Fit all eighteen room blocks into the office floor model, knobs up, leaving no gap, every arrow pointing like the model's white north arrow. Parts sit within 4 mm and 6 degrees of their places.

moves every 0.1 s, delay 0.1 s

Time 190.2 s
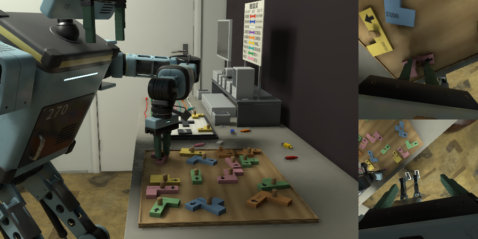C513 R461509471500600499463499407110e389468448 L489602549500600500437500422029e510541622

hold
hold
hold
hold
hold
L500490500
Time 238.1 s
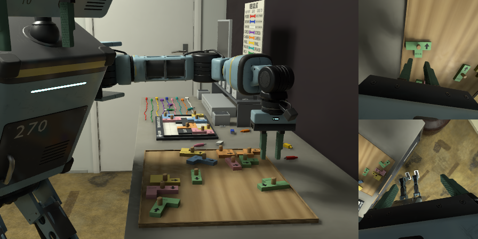C513 R445509410500600499444499417110e369467402 L565588500499600500400499497029e524533565

L503510494
hold
L500501500
hold
hold
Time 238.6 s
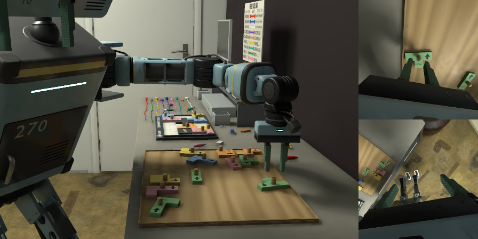C513 R445509410500600499444499417110e369467402 L566593496500600500400500500029e524536560

hold
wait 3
L500505499
L499512499
L499517499
L500518499
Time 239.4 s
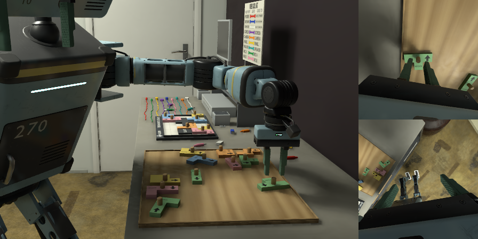C513 R445509410500600499444499417110e369467402 L566597495500600500400500500029e524537560

L500514500
L500508500
hold
hold
L500500500500500500470
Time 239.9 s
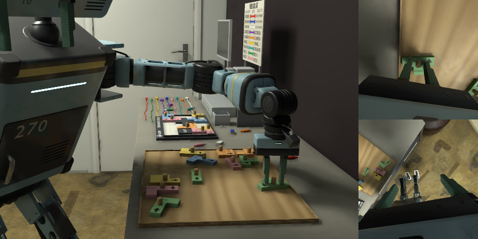C513 R445509410500600499444499417110e369467402 L566602495500600500400500500029e524540559

hold
hold
hold
hold
hold
L500490500
